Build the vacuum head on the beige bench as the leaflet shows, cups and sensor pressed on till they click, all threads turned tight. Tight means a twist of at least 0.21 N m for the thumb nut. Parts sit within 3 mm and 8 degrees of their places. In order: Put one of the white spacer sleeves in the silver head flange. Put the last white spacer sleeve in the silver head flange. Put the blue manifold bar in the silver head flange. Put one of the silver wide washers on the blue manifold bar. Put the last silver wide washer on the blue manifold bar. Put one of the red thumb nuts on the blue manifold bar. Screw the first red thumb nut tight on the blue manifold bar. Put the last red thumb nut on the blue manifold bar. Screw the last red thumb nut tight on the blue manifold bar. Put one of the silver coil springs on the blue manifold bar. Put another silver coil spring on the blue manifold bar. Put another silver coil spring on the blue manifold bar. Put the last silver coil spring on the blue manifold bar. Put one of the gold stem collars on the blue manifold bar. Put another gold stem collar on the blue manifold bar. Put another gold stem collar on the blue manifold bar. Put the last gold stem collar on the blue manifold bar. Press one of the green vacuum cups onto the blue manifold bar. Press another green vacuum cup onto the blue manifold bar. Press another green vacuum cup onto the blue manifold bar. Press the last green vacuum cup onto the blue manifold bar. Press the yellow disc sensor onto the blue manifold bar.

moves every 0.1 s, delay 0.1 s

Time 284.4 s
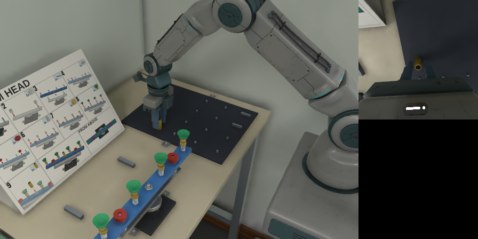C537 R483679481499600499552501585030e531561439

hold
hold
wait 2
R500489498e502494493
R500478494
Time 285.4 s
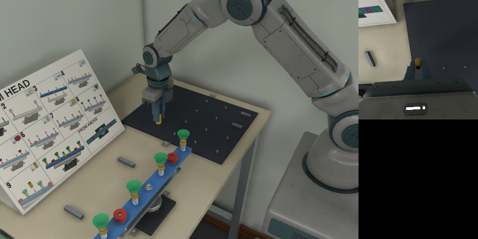C537 R483667475499600499552501585016e536554432

R498471448
R498473446
R499474445500500500500
R499475445
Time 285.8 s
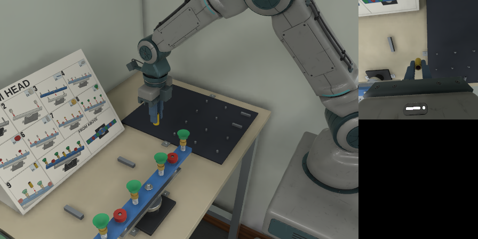C537 R483655455499600499552501585016e544544419

R499475445
R498475445
R498476444501500500500
R499478444
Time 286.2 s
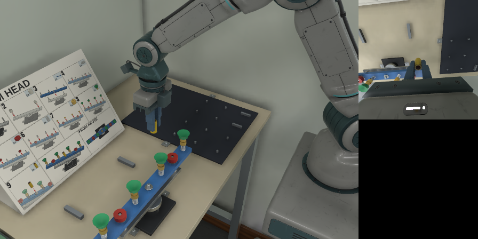C537 R483645433499600499552501585016e552538409

R499483442
R499489442
R498501444
R498514450e496506478
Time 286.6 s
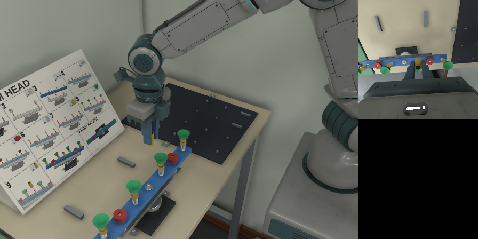C537 R482638410499600500552500585016e558535401

R499528464
R500535480
R500530493
R500520498
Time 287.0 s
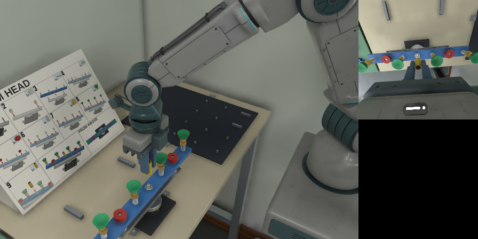C537 R482647394500600500552500585016e554538394

R501510500500499500500
hold
R500500501
hold
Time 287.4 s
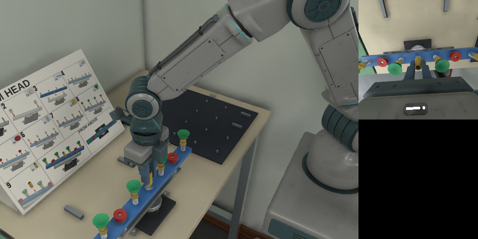C537 R482652394500600500552500586016e551540393

hold
R500501500
R500502500
R500504500
R500504501
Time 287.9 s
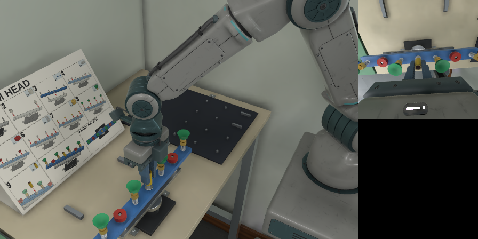C537 R482652394500600500552500586016e551540393

R500504501
R500504500
R500505500
R500505500
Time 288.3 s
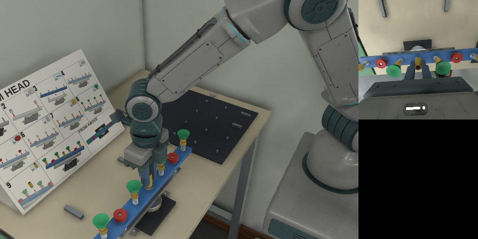C537 R482654394500600500552500586016e550541393

hold
R500501500
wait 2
R500504500
R500507500
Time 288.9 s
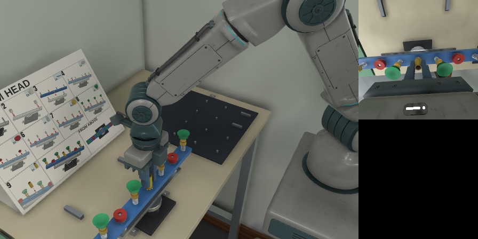C537 R482656394500600500552500586016e550541393

R500510500
R500513500
R500513500
R500512500
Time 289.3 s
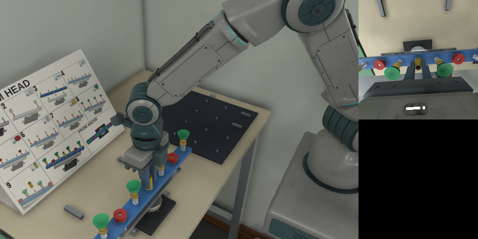C537 R482656394500600500552501586016e549542393

R500508500
R500504500
R500501500
R500499500
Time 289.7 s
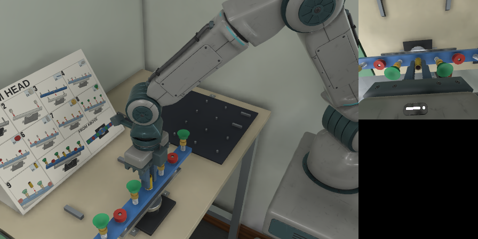C537 R482656394500600500552501586016e549542393

R500498500
hold
hold
R500500500500500500500
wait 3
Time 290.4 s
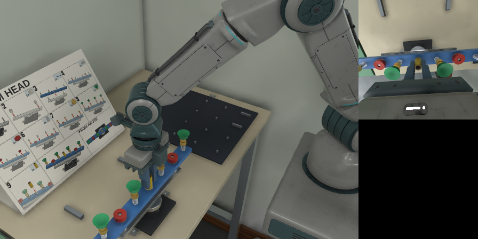C537 R482656394500600499552501586016e549541393

R500500500500500500510
hold
hold
hold
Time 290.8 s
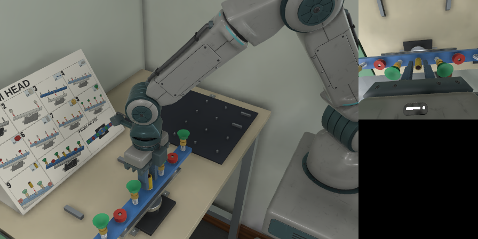C537 R482656394500600499552501586026e549541393

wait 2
R500489500
R500477500
R501462500501500501500
R503454499501500500524
R506450497
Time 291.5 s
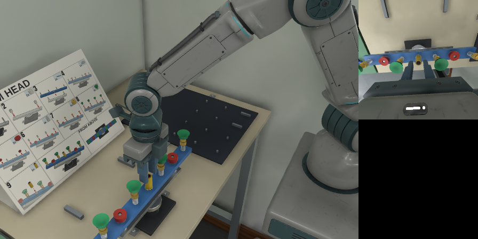C537 R482648394499600500552501586026e554538394

R510453494
R513462492
R515471491
R512482492
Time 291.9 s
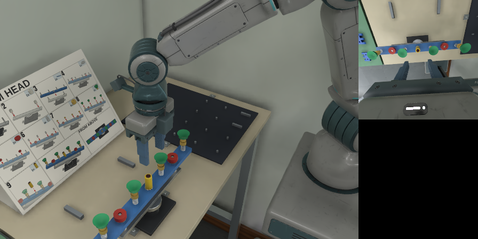C537 R486630392499600500551500586050e564532396

R508490495
R504496498
hold
hold
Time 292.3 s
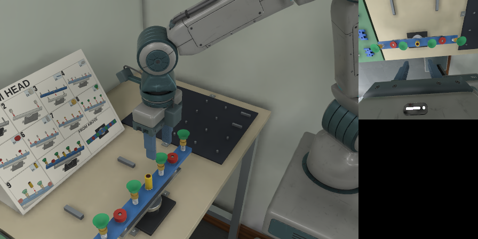C537 R489624390500600500551500586050e569530398

hold
hold
hold
hold
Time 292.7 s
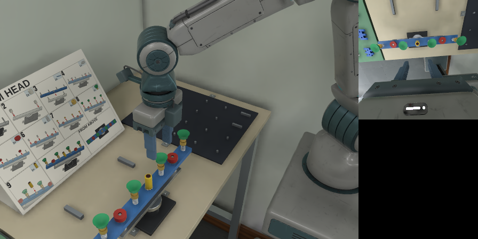C537 R489624390500600500551500586050e569530398

hold
hold
hold
hold
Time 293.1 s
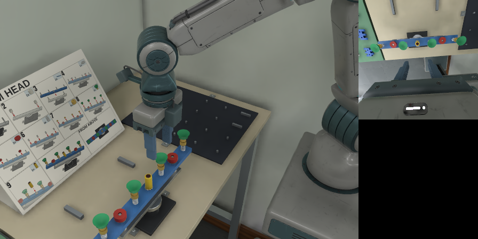C537 R489624390500600500551500586050e569530398

done
